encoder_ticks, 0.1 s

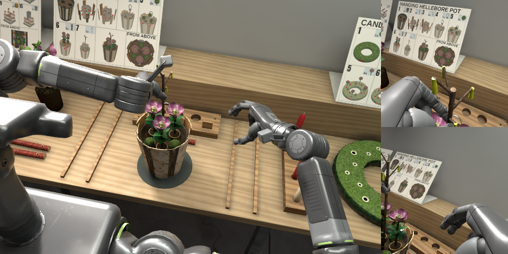R joints 121 96 -103 111 125 -46 -4, 417 -345 1177, 22 58 -79, 88 23 41, 66, tips 15 6 124, 24 87 125, 7 87 125, -10 40 66, -21 39 60. L joints 116 0 -90 97 63 -96 151, 470 -124 1200, 45 -44 -78, -72 -69 -3, 0, tips 15 -38 124, 17 -54 125, 6 -45 63, -10 -43 56, -22 -42 51. Torso joints 327. Base. Camera -194 -288 1796, 68 8 -73, 17 -98 6
3422,3141,874,3315,3475,1530,2001,66,15,6,124,24,87,125,7,87,125,-10,40,66,-21,39,60,3373,2050,1021,3149,2766,952,3762,0,15,-38,124,17,-54,125,6,-45,63,-10,-43,56,-22,-42,51,327,0,0,2048

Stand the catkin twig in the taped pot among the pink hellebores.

3422,3141,874,3315,3475,1530,2001,66,15,6,124,24,86,125,6,88,125,-10,40,66,-22,39,59,3367,2049,1016,3152,2761,953,3769,0,16,-47,121,18,-44,122,6,-44,63,-10,-43,55,-21,-41,52,327,0,0,2048
